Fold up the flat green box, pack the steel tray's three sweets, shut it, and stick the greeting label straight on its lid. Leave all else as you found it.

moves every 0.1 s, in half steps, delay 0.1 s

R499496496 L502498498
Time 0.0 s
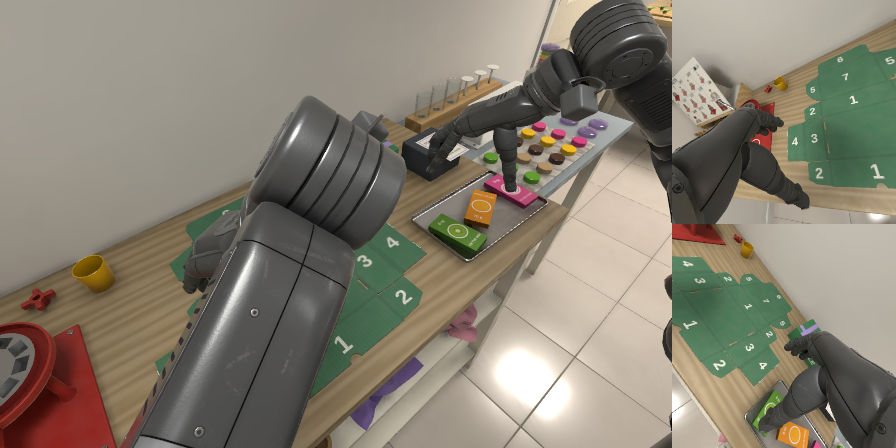C545 R550579359500600500412500547096t515488623i521606624m504606625r487607622l472604602e634576360 L478576307500600500588500453096t515512623i521394624m504394625r487393622l472396602e476553223

B502500495
R500498498 B506500483
B513500466
B519500450
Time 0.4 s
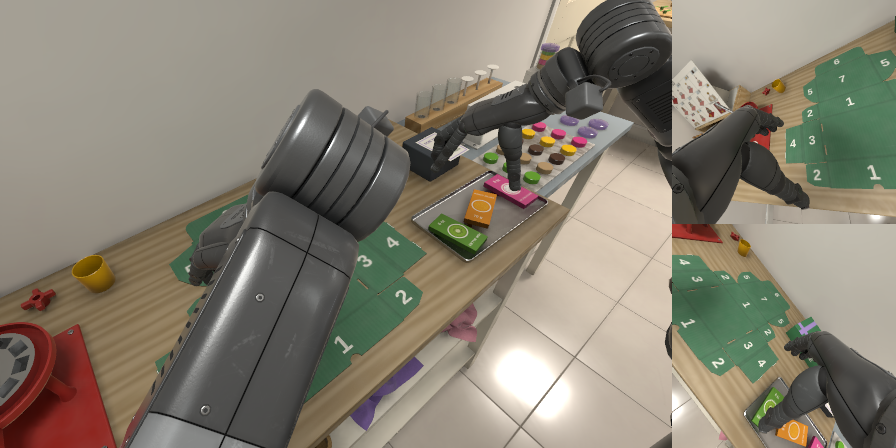C545 R553579361500600500413500550096t515488623i521606624m504606625r487607622l472604602e636575359 L479575310500600500587500450096t515512623i521394624m504394625r487393622l472396602e475553226

B524500438
B527500431
B527499428
B526499432
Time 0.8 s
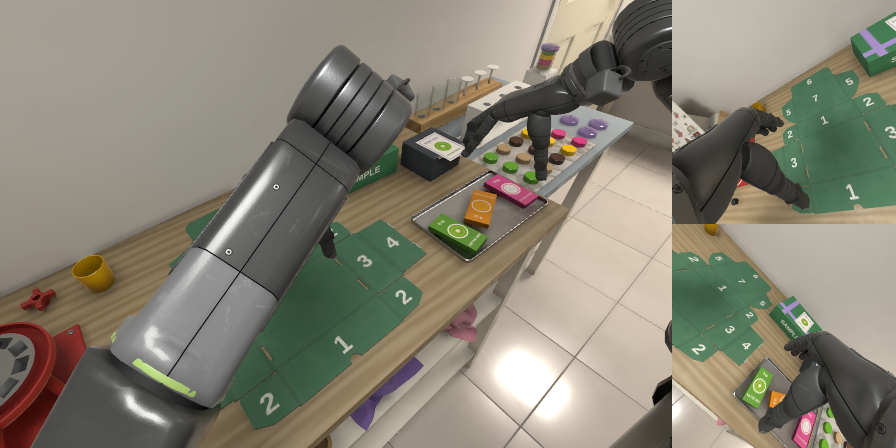C545 R565579368500600500422500563096t515488623i521606624m504606625r487607622l472604602e648576353 L485576329500600500578500437096t515512623i521394624m504394625r487393622l472396602e467553248

B523499438
B518500451
B512500466
B506500484
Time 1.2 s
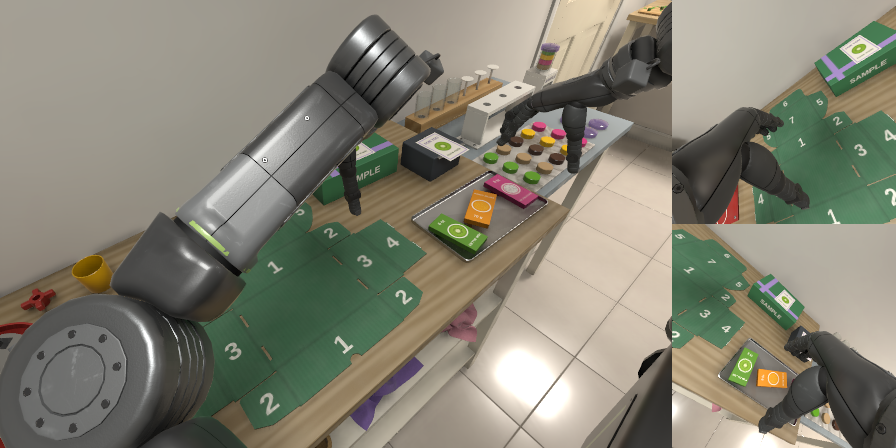C545 R582579374500600499435500576096t515488623i521606624m504606625r487607622l472604602e660576344 L496576352500600499565500424096t515512623i521394624m504394625r487393622l472396602e464553273

L498496494
hold
hold
hold
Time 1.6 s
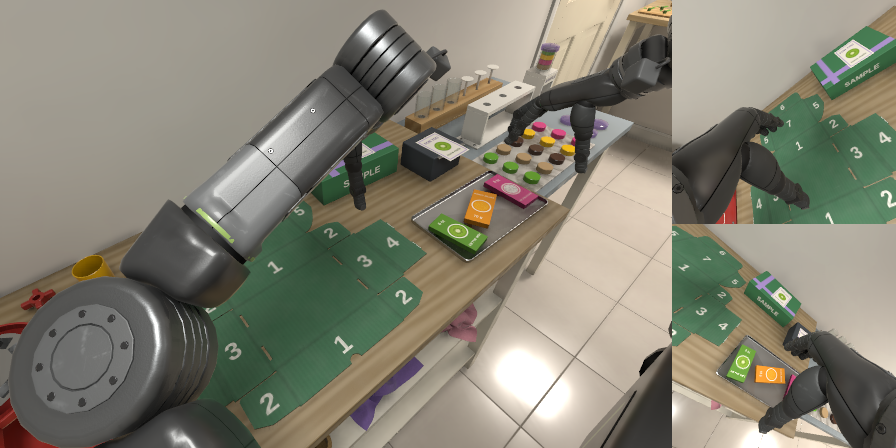C545 R584579374500600500437500577096t515488623i521606624m504606625r487607622l472604602e662576342 L497575353500600500563500423096t515512623i521394624m504394625r487393622l472396602e464553276

hold
hold
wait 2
E504501
E521504
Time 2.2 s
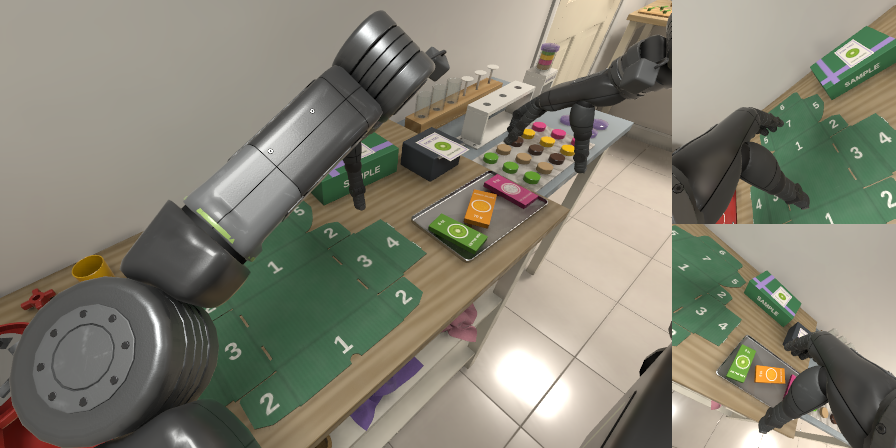C545 R584579374500600500437500577096t515488623i521606624m504606625r487607622l472604602e662576342 L497576353500600500563500423096t515512623i521394624m504394625r487393622l472396602e464553276

E550510
E584518
E615524
E639529
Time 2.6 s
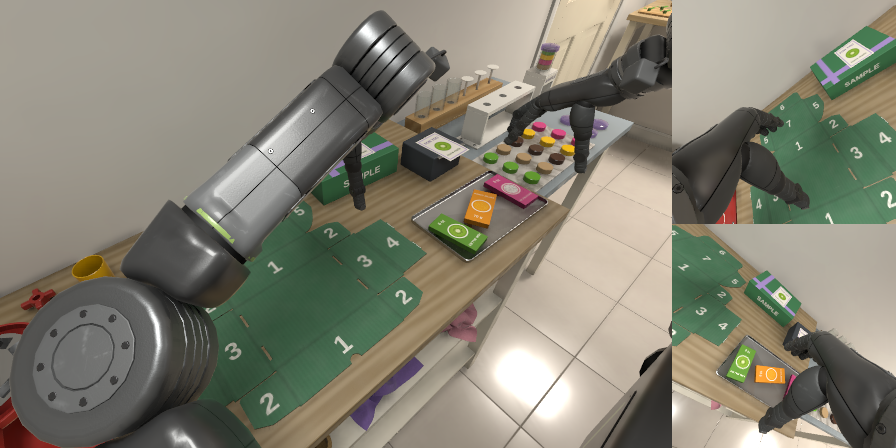C545 R584579374500600500437500577096t515488623i521606624m504606625r487607622l472604602e662576342 L497576353500600500563500423096t515512623i521394624m504394625r487393622l472396602e464553276

E653532
E657533
E650532
E632528
